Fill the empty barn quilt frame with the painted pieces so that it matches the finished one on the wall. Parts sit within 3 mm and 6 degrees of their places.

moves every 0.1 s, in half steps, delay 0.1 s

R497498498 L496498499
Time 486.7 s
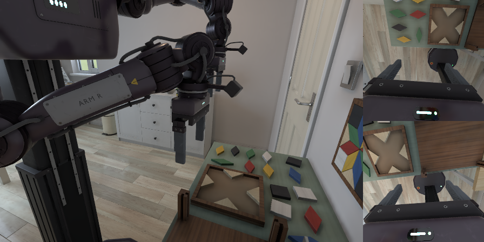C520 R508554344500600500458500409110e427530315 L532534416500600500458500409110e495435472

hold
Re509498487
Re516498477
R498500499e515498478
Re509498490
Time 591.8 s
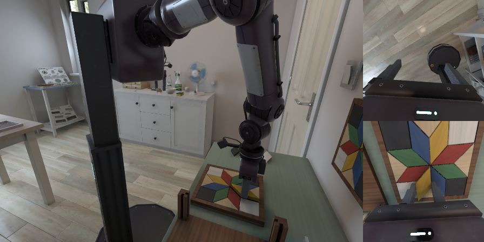C520 R553604365499600500538500593037e525475329 L463554555500600500555500416110e395455553

hold
R500500500499500497500
R502500501
R500502500
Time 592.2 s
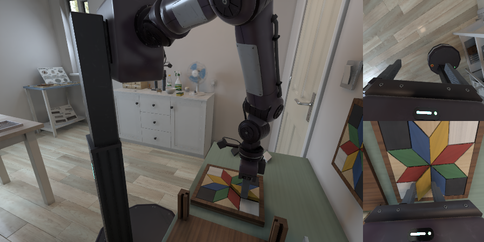C520 R553604365500600500538500593037e525475329 L463554555500600500555500416110e395456553

R500506500
R497506501
R499504502
R500504500
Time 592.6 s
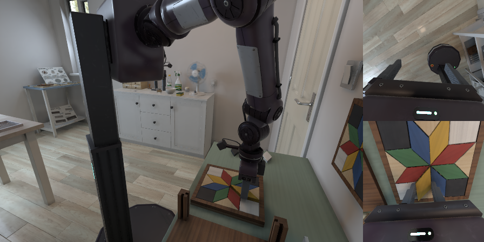C520 R553605365501600500538500593037e525475329 L463554555500600500555500416110e395456553

R498504499
hold
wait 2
R498500499500500500510
R498500499500500500505
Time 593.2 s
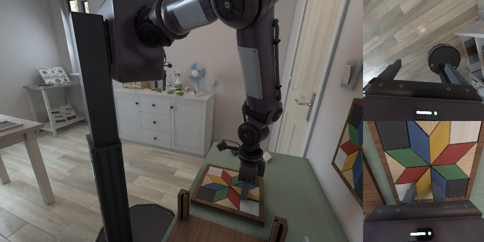C520 R553606365501600500538500593037e526476330 L463554555500600500555500416110e395456553

hold
hold
R499486502
R497464501
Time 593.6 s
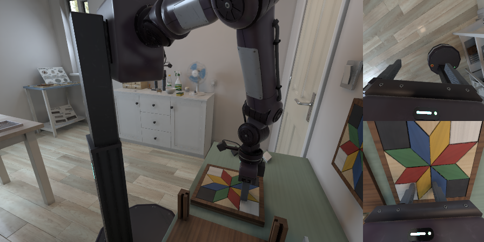C520 R553606365500600499538500593042e526476330 L463554555500600500555500416110e395456553

R492440504500500500540
R484420513500500500540
R475414522500500500540
R467416531500500500540
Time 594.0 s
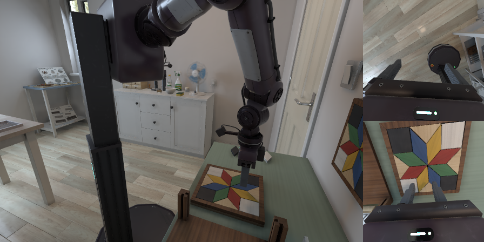C520 R551592367501600500538500593042e520470327 L463554555500600500555500416110e395456553

R466428533500500500540e462484489
R470442526500500500534
R479462517
hold
